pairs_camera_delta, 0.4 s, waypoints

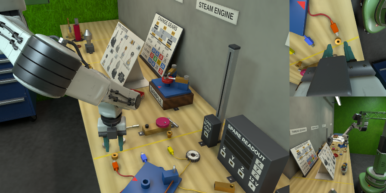R -112 185 876, 0 84 54, -100 5 -8, 39. Base. Camera 683, 0 -84 -54

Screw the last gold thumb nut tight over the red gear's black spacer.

position x=-1 y=+35 z=+21 | base forward=+0 left=+0 turn_left=+0.0
